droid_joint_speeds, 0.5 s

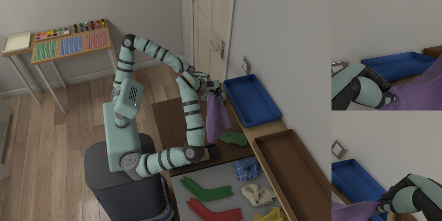R joints 120 46 -41 89 114 -138 110, 522 -76 1330, 30 4 -95, 95 0 30, 0, tips 13 36 105, 19 42 106, 3 40 106. L joints 167 63 -145 111 130 -8 67, 534 71 1213, 14 -69 -71, -98 -1 -18, 0, tips 12 -35 105, 18 -40 105, 3 -38 105. Torso joints 203. Base. Camera 181 -884 2262, 8 64 -76, 97 -22 -9

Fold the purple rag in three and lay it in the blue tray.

[-0.19, 0.14, 0.20, 0.22, -0.23, 0.11, -0.15, 1.00, 0.000, 0.000, 0.000, 0.000, 0.000, 0.000, 0.000, 0.000, 0.000, 0.06, 0.00, 0.41, -0.19, -0.58, -0.93, 0.64, 1.00, 0.000, 0.000, 0.000, 0.000, 0.000, 0.000, 0.000, 0.000, 0.000, -0.001, 0.000, 0.000, 0.000]
